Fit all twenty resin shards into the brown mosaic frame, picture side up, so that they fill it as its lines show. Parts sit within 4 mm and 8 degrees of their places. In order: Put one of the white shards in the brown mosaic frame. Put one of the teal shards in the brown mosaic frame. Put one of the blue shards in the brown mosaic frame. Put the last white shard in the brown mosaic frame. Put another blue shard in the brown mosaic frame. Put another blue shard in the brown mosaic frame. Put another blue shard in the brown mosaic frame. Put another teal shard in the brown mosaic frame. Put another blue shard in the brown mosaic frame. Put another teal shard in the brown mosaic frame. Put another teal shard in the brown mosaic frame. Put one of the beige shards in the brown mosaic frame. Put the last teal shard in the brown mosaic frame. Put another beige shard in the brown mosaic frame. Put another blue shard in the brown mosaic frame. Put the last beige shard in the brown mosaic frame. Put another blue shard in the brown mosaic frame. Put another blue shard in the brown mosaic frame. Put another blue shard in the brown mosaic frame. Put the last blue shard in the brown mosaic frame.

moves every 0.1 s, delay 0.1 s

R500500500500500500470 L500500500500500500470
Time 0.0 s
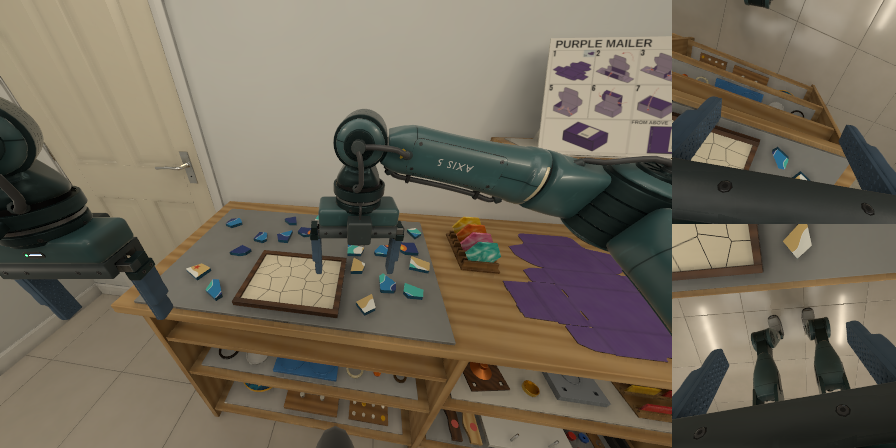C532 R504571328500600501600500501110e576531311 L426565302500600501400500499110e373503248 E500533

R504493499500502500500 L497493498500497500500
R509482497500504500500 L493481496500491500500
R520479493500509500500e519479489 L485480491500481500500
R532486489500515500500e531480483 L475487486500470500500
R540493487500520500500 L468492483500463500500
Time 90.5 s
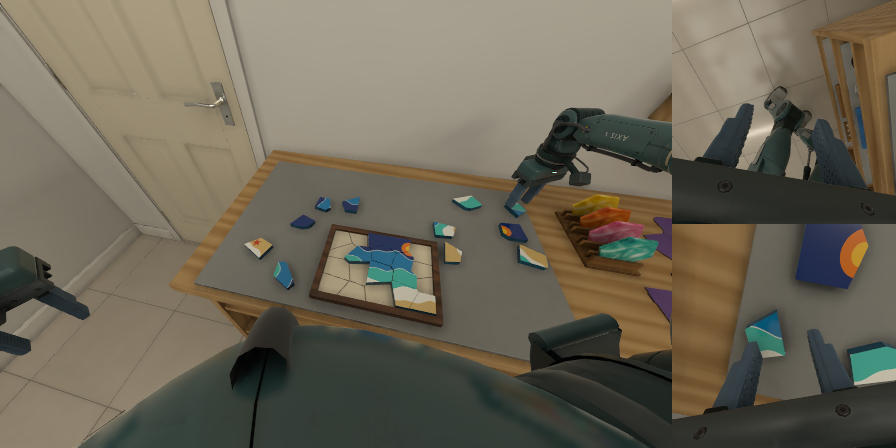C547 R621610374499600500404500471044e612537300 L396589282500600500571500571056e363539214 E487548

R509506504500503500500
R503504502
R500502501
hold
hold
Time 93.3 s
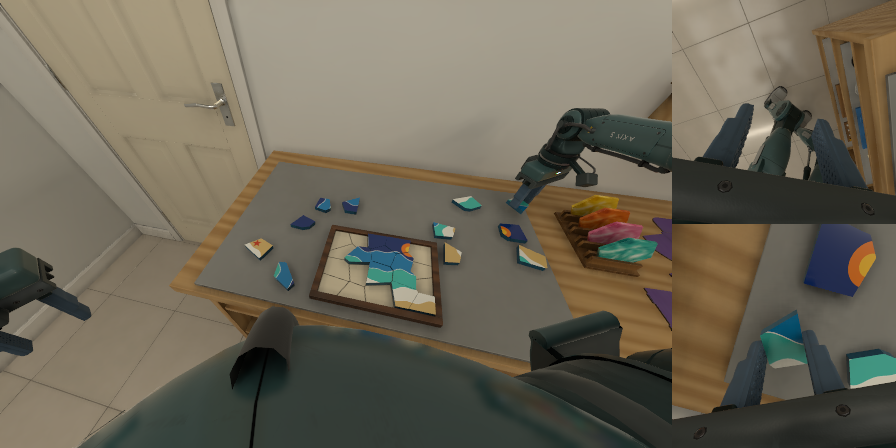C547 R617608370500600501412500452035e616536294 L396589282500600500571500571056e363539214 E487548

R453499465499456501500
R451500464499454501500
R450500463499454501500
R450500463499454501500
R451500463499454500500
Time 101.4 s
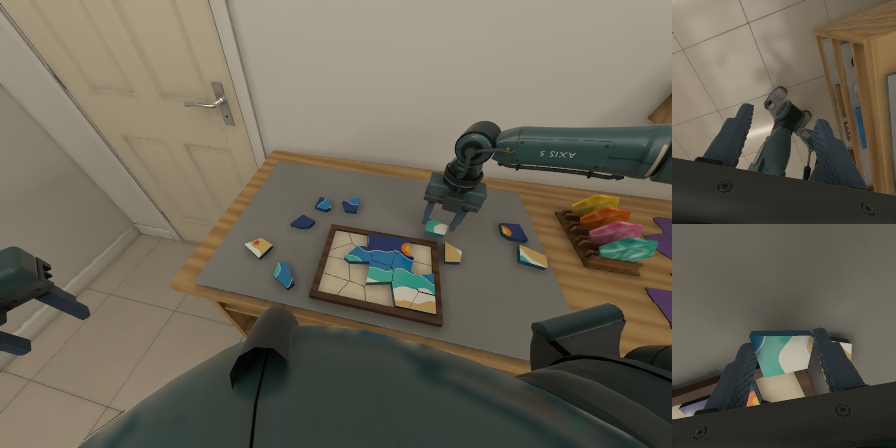C547 R554607348500600501588501452054e609532303 L396589282500600500571500571056e363539214 E487548

R445499466499540501500e477493523
R445500466500540501500
R447500467500539500500
R450500469500536500500
R459502474500531501500
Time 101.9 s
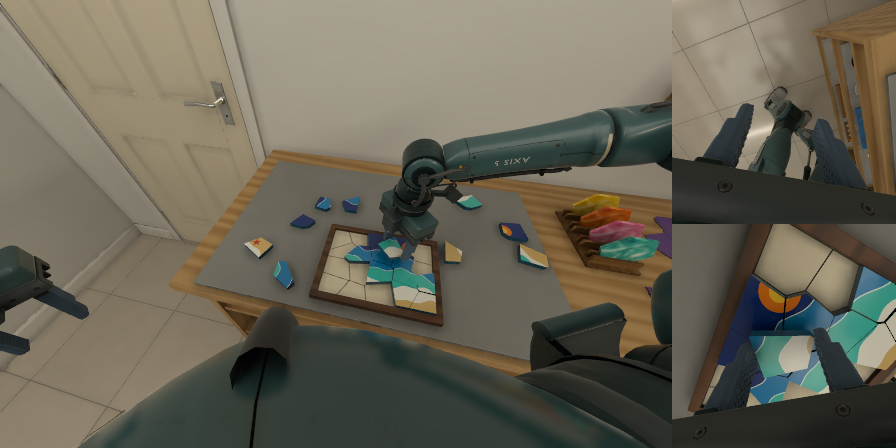C547 R527607331500600501539501408054e596529314 L396588282500600500571500571056e363539214 E487548

R467503479500525501500e470499517
R478503486500517501500e478499511
R486503491500511501500e487501506
R493503495
R498502499
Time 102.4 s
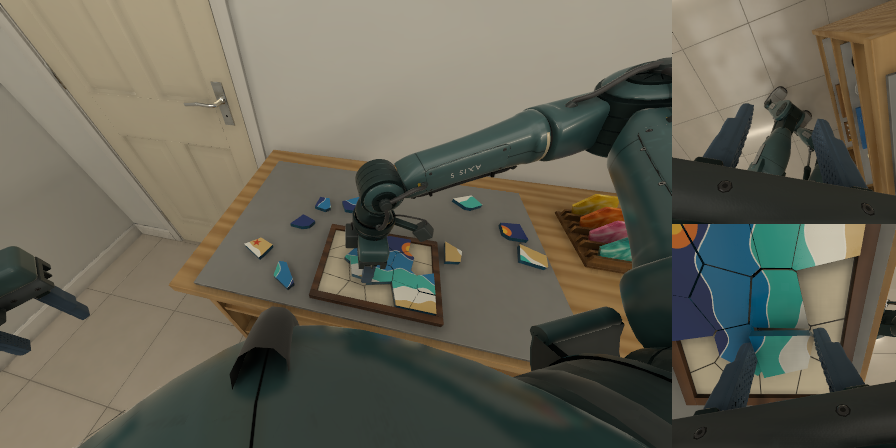C547 R511608321499600501499501400054e582529323 L396589282500600500571500571056e363539214 E487548

hold
hold
hold
R500501501500501500500
R500502501
R500504500
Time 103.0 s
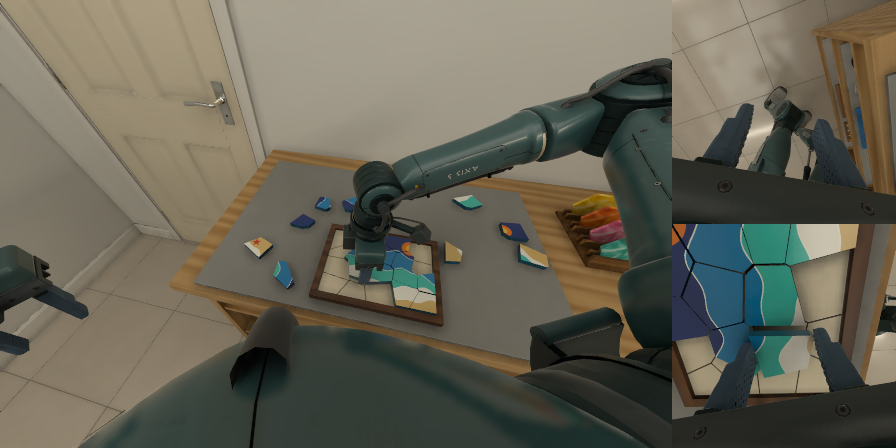C547 R510609320499600501497501400054e581529323 L396588282500600500571500571056e363539214 E487548

R500505500
R502506501
R503506502
R502504501
R500502500
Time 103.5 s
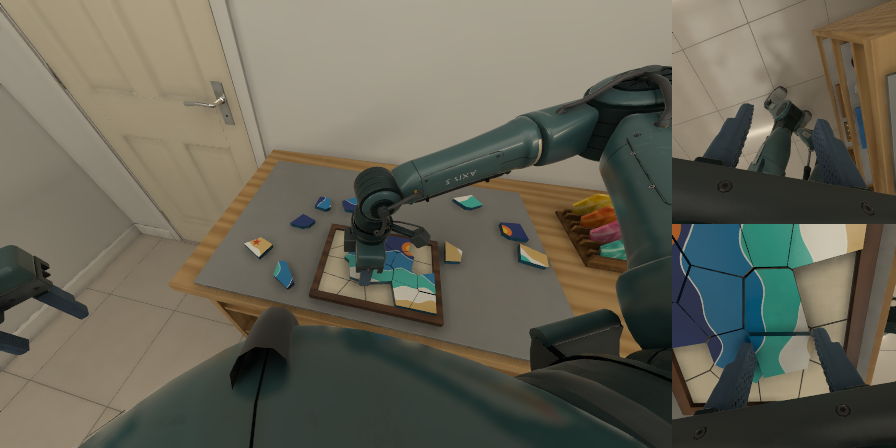C547 R511612321499600501497501400054e582531323 L396588282500600500571500571056e363539214 E487548

hold
hold
hold
R500500500500500500510
R500500500500500500504
hold
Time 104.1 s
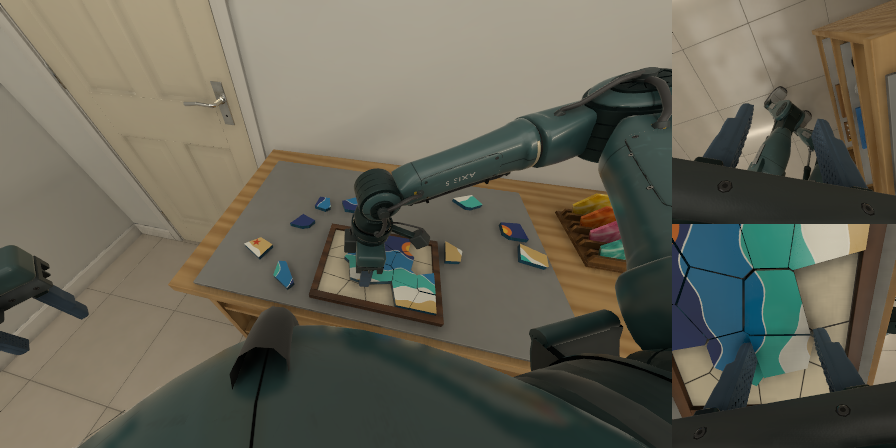C547 R511612321499600501497501400060e581531323 L396588282500600500571500571056e363539214 E487548

hold
R500497500
R500492500
R496490501500499500507
R490491503499498500500
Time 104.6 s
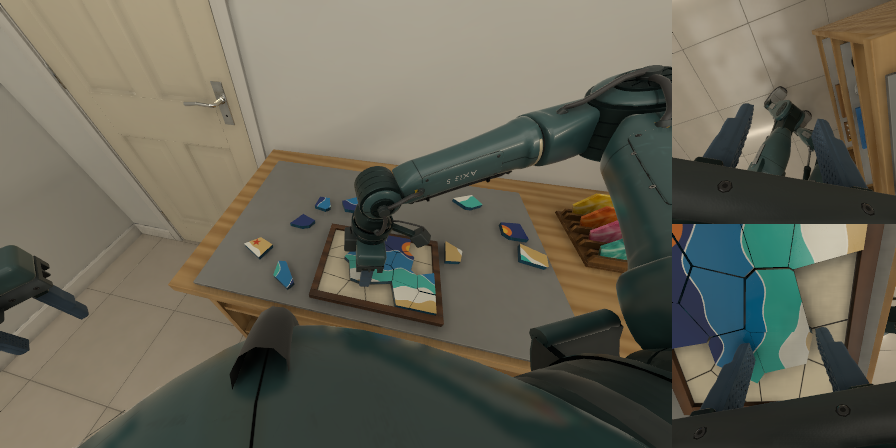C547 R511610321499600501497501400058e582530323 L396588282500600500571500571056e363539214 E487548

R478493507500495500500
R464496511500491500500
R451498514500488500500
R442500516500486500500e443502512
R437501517500485500500
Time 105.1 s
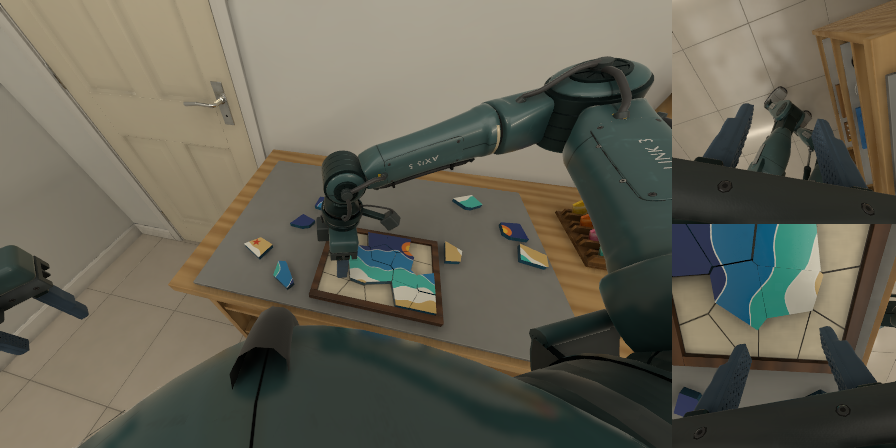C547 R492607326499600500513500401065e560530329 L396588282500600500571500571056e363538214 E487548

R436500518501485500500
R439500517501485500500
R443500516500486501500
R451503514500488501500
R461507511501491500500
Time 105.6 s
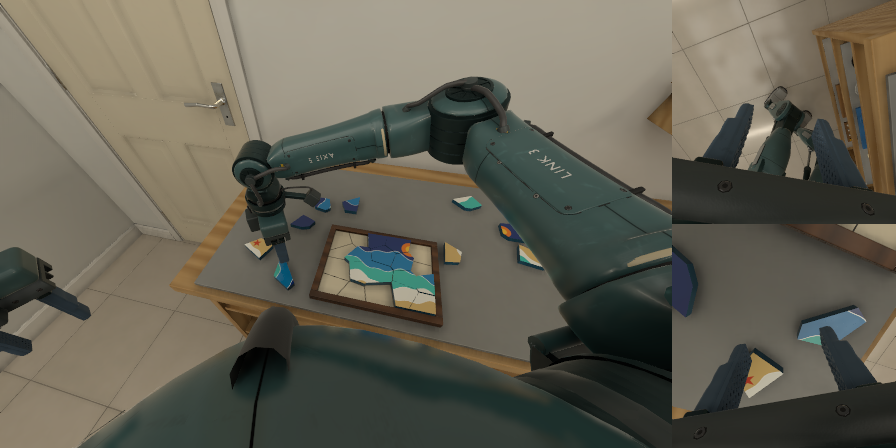C547 R461608334500600500537500407065e534535328 L396589282500600500571500571056e363539214 E487548

R472508508501493500500
R482508506501495501500
R491506504
R497504502
hold
